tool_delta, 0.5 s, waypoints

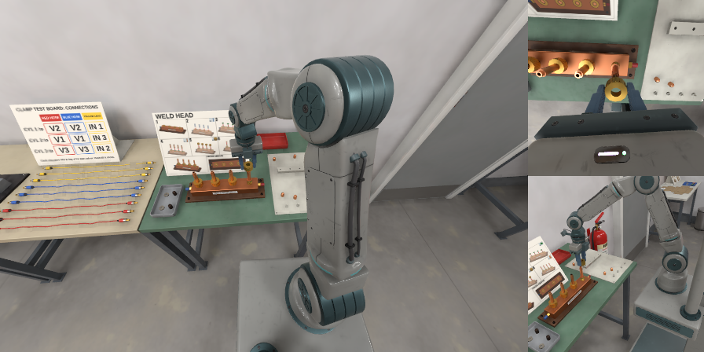R -63 505 487, 0 100 0, 98 0 20, 37. Base. Head -2 50. Camera 678, 0 76 65, 100 0 0

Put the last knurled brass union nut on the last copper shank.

R511500550500500500463 B500500500 E501500
